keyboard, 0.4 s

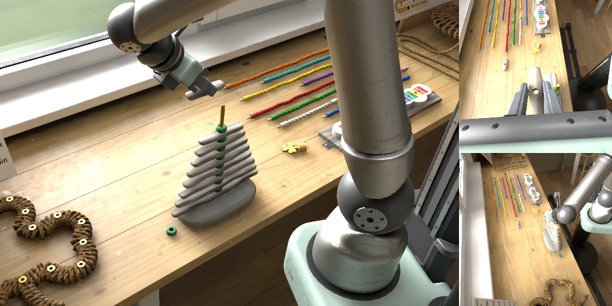R -10 554 845, 53 73 43, 64 0 -77, 24. Base. Camera 1617, 4 65 76, 100 -7 0

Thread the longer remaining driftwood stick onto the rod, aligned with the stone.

> d24 f1 s15 x24
